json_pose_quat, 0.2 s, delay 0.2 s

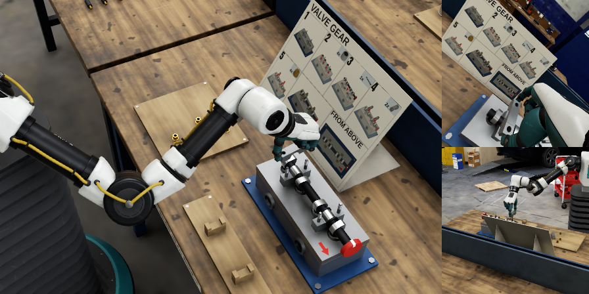R 528 -523 175, 1 0 -100, 99 -17 1, 46, tips 15 6 125, 15 87 125, 6 45 63, -10 43 56, -22 41 51. Base. Camera -161 -1059 1197, 43 48 -76, 75 -66 0
{"arm": {"position": [0.528, -0.523, 0.175], "rotation": [0.001, 0.764, 0.646, 0.004], "gripper": 0.046, "thumb": [0.015, 0.006, 0.125], "index": [0.015, 0.087, 0.125], "middle": [0.006, 0.045, 0.063], "ring": [-0.010, 0.043, 0.056], "little": [-0.022, 0.041, 0.051]}, "base": [0.000, 0.000, 0.000]}

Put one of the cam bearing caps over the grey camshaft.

{"arm": {"position": [0.526, -0.541, 0.161], "rotation": [0.001, 0.792, 0.611, 0.002], "gripper": 0.030, "thumb": [0.016, 0.020, 0.124], "index": [0.016, 0.074, 0.125], "ring": [-0.010, 0.042, 0.056], "little": [-0.021, 0.040, 0.052]}}
